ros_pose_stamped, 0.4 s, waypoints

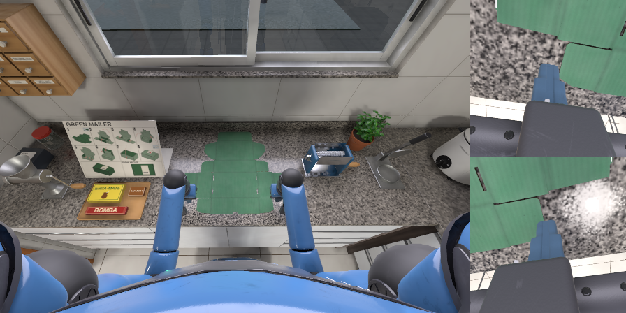R 406 -198 71, 9 0 -100, -1 -100 0, 0. L 409 199 70, 9 0 -100, -1 -100 0, 0. Base. Head -1 56. Camera 101 0 850, 57 -1 -82, -1 -100 0
right_pose: {position: {x: 0.4065, y: -0.1980, z: 0.0708}, orientation: {x: -0.999, y: 0.004, z: -0.043, w: 0.000}}
right_gripper: {position: 0.0000}
left_pose: {position: {x: 0.4089, y: 0.1995, z: 0.0696}, orientation: {x: -0.999, y: 0.004, z: -0.044, w: 0.001}}
left_gripper: {position: 0.0000}
base: {forward: 0.0000, left: 0.0000, turn_left: 0.000}
head: {pan: -0.014, tilt: 0.969}

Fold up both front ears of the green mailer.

right_pose: {position: {x: 0.4054, y: -0.1996, z: 0.0617}, orientation: {x: -0.999, y: 0.004, z: -0.034, w: 0.001}}
right_gripper: {position: 0.0011}
left_pose: {position: {x: 0.4076, y: 0.1981, z: 0.0605}, orientation: {x: -0.999, y: 0.004, z: -0.035, w: 0.001}}
base: {forward: 0.0001, left: -0.0002, turn_left: 0.000}
